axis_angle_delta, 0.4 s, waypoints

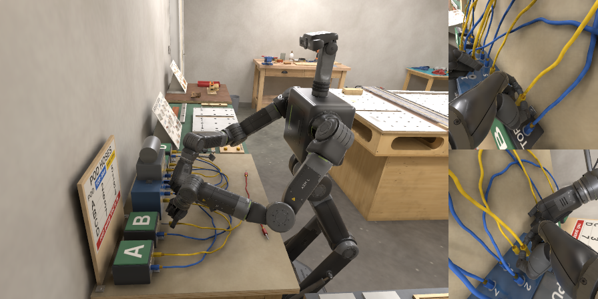R 565 53 91, 50 -28 -82, -4 94 -34, 3, tips 17 34 106, 18 58 108, 6 46 62, -10 43 56, -23 42 51. L 568 213 34, 50 25 -83, 8 94 33, 2, tips 17 -34 106, 18 -58 107, 7 -45 62, -10 -44 55, -23 -42 51. Base. Camera 483 1093 784, -10 -90 -43, -99 9 5

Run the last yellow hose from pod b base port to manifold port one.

right position: 0.3 0.2 0.2; rotation: -0.03 -1.00 -0.01 1.7; gripper: 0.0; thumb: 0.0 1.0 -0.5; index: 0.2 -1.1 -0.6; middle: 0.0 0.0 -0.1; ring: 0.0 0.0 0.0; little: 0.0 0.0 0.0
left position: 0.3 0.0 -0.2; rotation: -0.01 -0.49 0.87 3.4; gripper: 0.0; thumb: 0.1 -1.0 -0.5; index: 0.2 1.0 -0.6; middle: 0.0 0.0 0.0; ring: 0.0 0.0 -0.1; little: 0.0 0.0 0.0
base: 0.0 0.0 0.0
